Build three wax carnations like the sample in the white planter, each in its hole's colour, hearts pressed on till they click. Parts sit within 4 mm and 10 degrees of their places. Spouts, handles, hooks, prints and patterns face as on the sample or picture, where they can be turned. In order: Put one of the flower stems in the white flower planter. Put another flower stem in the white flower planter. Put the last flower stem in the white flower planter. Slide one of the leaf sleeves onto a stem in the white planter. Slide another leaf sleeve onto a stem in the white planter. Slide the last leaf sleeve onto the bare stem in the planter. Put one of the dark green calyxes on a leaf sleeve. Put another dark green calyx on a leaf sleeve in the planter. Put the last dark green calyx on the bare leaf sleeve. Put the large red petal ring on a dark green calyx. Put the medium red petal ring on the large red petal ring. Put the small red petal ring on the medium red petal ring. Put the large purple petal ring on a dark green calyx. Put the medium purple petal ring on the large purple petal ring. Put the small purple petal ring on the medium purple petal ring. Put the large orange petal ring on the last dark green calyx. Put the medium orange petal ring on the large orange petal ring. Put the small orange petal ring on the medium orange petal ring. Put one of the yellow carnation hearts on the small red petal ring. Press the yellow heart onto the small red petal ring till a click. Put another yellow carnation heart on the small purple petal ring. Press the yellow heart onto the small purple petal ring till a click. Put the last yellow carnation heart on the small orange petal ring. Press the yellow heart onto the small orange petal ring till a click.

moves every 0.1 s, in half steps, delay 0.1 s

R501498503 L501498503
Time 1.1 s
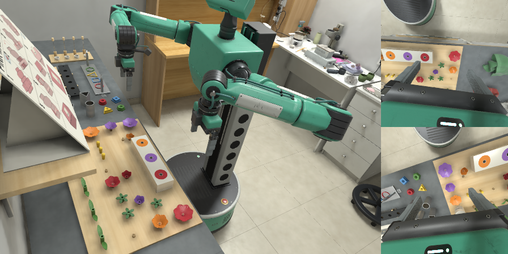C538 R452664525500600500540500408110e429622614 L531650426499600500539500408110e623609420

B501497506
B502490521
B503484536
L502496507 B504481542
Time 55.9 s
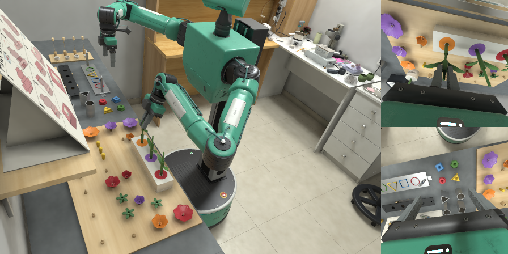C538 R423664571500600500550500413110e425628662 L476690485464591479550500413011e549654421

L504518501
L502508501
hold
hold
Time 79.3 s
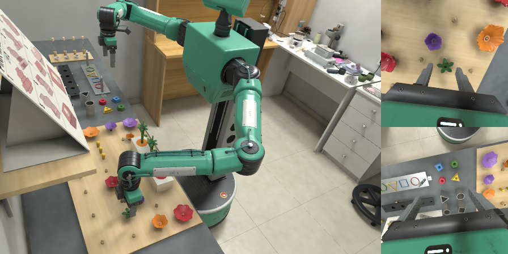C538 R424664570500600500550500413110e425628662 L478714400500600501550500413054e569650416

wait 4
L501498503
hold
hold
L499512502500500500494
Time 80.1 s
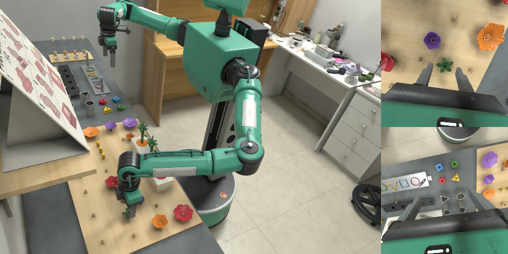C538 R424664571500600500550500413110e425628662 L478714399500600500550500413054e569650416

L497526501
L498528499
L500524500
L501512503
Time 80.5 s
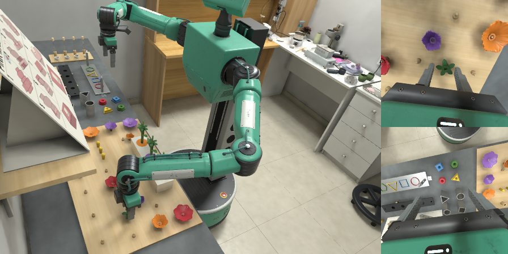C538 R424664571500600500550500413110e425628662 L477719399500600500550500413048e568652416

L501502503
hold
hold
L502498501500500500494
hold
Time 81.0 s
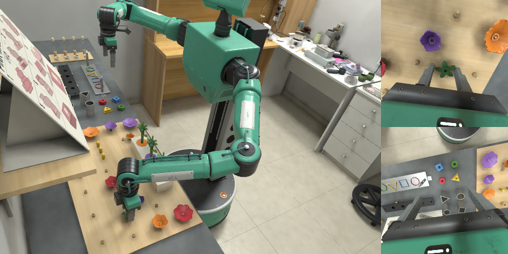C538 R424664571500600500550500413110e425628662 L477721399500600500550500413048e568652416

hold
L501498503
L501496503
L501494503
L502492501
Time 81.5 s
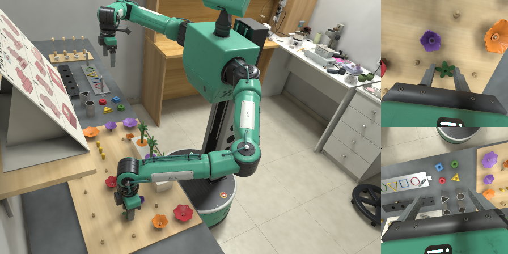C538 R424664571500600500550500413110e425628662 L477721399500600500550500413042e568652416

L502492501
L501490503
L499490502
L500488500
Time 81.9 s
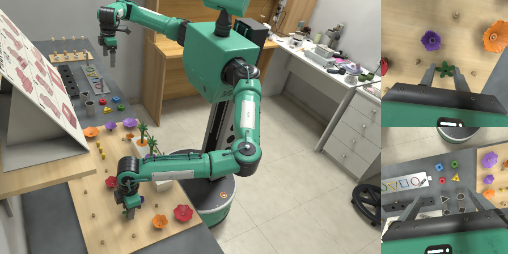C538 R424664571500600500550500413110e425628662 L477719399500600500550500413042e568652416

L502486501
L503478503e496488499
L503466503e499480497
L509448516
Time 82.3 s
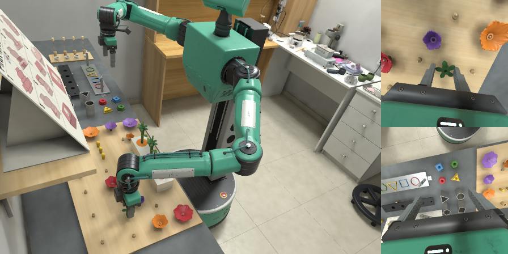C538 R424664570500600500550500413110e425628662 L477715399500600500550500413042e568650416

L523426544
L537414570
L544412586
L548414593
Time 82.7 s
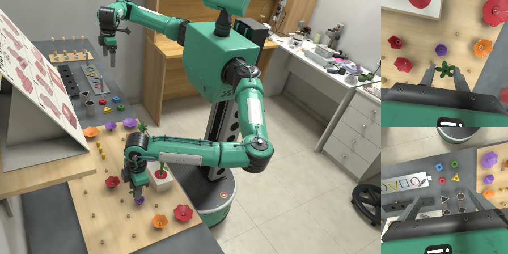C538 R424664570500600500550500413110e425628662 L481702408500600500550500413042e575645415

L548416593
L548418591
L545420588e515474499
L536444572e509476499
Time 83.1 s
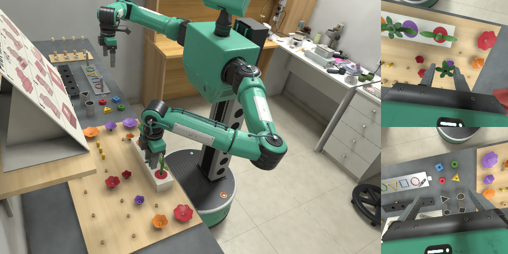C538 R424664571500600500550500413110e425628662 L491684428500600499550500413042e583640414

L524480547e504490499
L512502526e500504500
hold
L503500503
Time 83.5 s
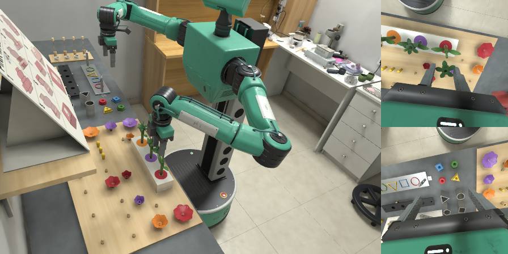C538 R424664571500600500550500413110e425628662 L497677439500600500550500413042e585637414

hold
hold
L510500508
L519502511
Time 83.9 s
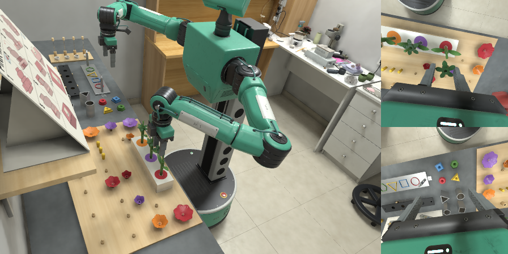C538 R424664571500600500550500413110e425628662 L497677440500600500550500413042e585637414

L521502512
L518502510
L512502508
L507504505
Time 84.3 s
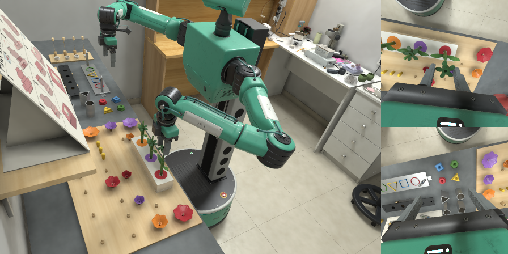C538 R424664571500600500550500413110e425628662 L501678442500600500550500413042e589637414

L504510501
L504516501
L504524501
L501532503499500502500
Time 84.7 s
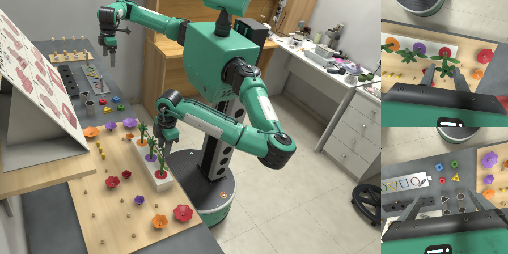C538 R424664571500600500550500413110e425628662 L502681442500600500550500413042e590638415

L499538502
L502538501
L502530501
L501520503
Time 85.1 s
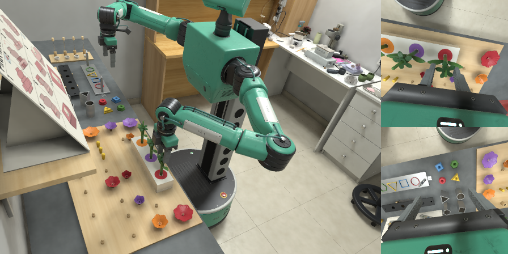C538 R424664571500600500550500413110e425628662 L502689442500600500550500413042e591641415

L501510503
hold
hold
hold
L502498501500500500536
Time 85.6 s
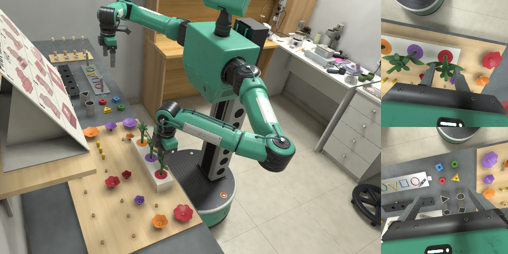C538 R424664571500600500550500413110e425628662 L502692442499600500550500413042e591642415

hold
hold
hold
L501488503
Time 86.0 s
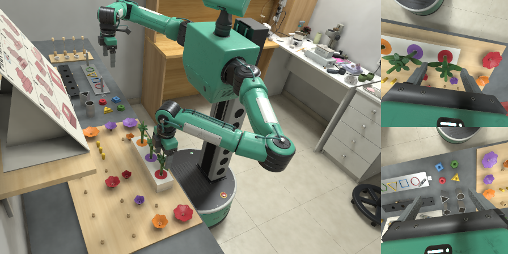C538 R424664571500600500550500413110e425628662 L502692442500600500550500413078e591642415

L501470503
L504444495
L512414483
L530424458e531472502
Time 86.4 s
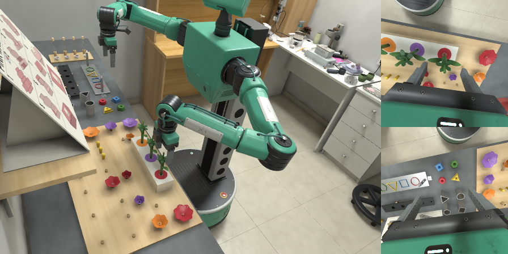C538 R424664570500600500550500413110e425628662 L502686442500600500550500413078e591640415

L550476424e562482509
L563526406500498500500
L564558404
L559576411
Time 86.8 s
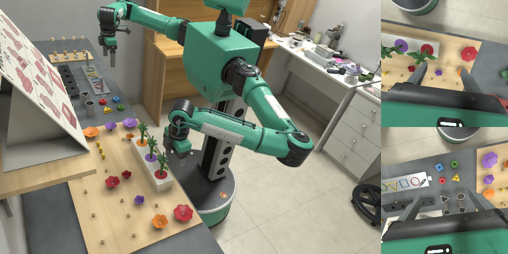C538 R424664571500600500550500413110e425628662 L513681424499600500550501414078e604636417

L552586419
L545594433
L534600451
L521588471
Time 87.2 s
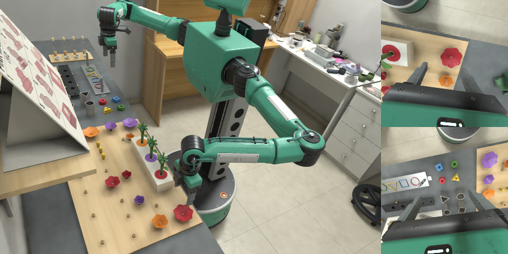C538 R424664570500600500550500413110e425628662 L523698409500600500550501414078e616637421

L510562489
L503532499
L501510503
hold
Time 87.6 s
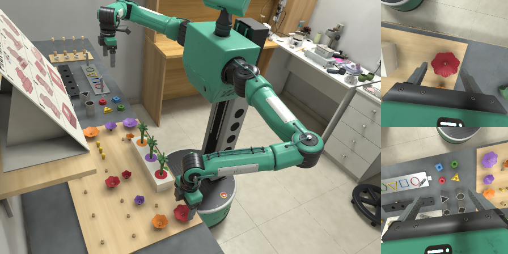C538 R424664570500600500550500413110e425628662 L526713404499600500550500414078e616639421

hold
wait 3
L499496502
hold
hold
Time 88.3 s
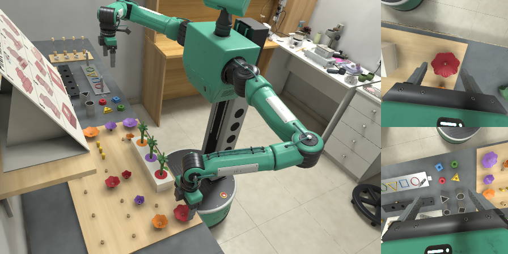C538 R424664570500600500550500413110e425628662 L526713404499600500550500414078e616639421

hold
L500514500
L500528500
L502530501
L502524501
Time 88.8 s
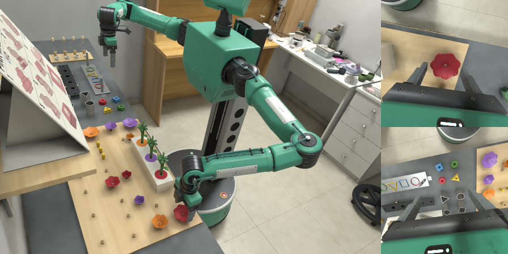C538 R424664570500600500550500413110e425628662 L526717404500600500550500414078e615640421

L501512503500502500500
hold
hold
L501498503500500500493
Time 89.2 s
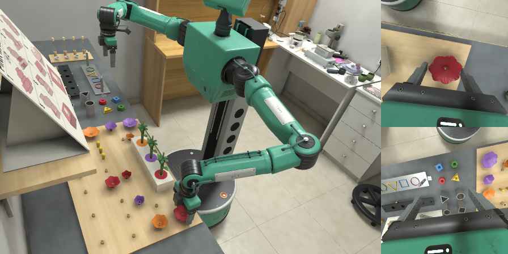C538 R424664570500600500550500413110e425628662 L526720404500600500550500413078e615641421

hold
hold
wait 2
L502496501
L502492501
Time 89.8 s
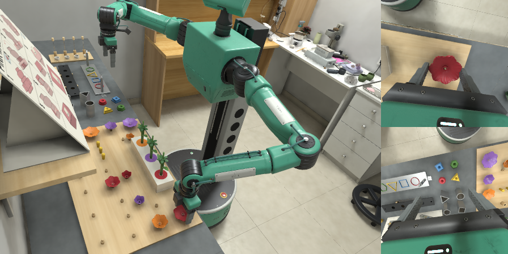C538 R424664570500600500550500413110e425628662 L526720404500600500550500413072e615641421

L500490500
L499490502
L501490503
L501490503
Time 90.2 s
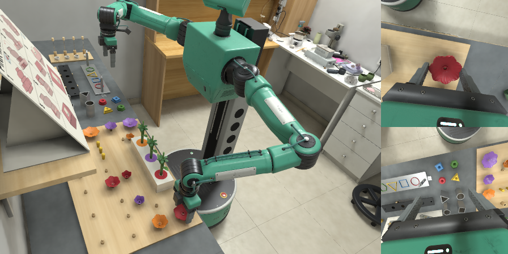C538 R424664570500600500550500413110e425628662 L526719404500600500550500413072e615641421

L501488503
L501484503
L499476502
L499462504
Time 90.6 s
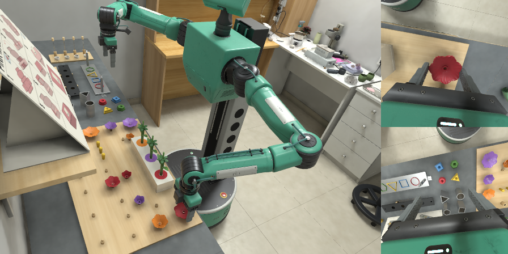C538 R424664570500600500550500413110e425628662 L526716404500600500550500413072e616640421

L492436510
L485410518
L470402536
L454404552e459490483
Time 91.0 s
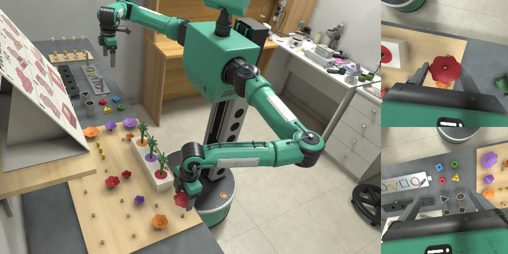C538 R424664570500600500550500413110e425628662 L524703406499600500550500413072e616638421

L441416564
L433426570
L431432575
L430436577
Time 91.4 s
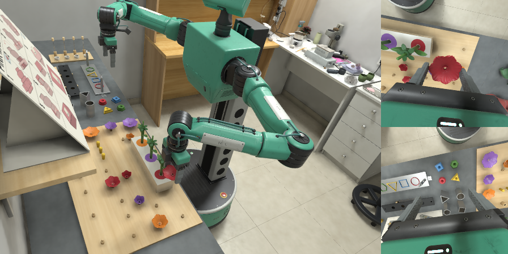C538 R424664570500600500550500413110e425628662 L509683421500600500550500413072e605637417

L433452576
L439472570
L461496545
L482516521
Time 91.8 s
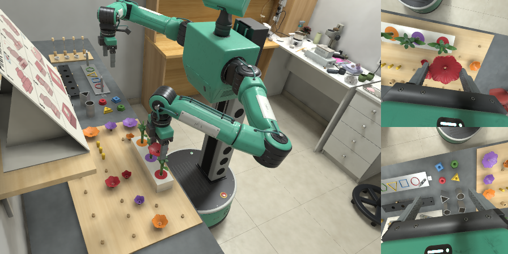C538 R423664571500600500550500413110e425628662 L495674436500600500549500413072e586637414

L497516508
hold
hold
hold
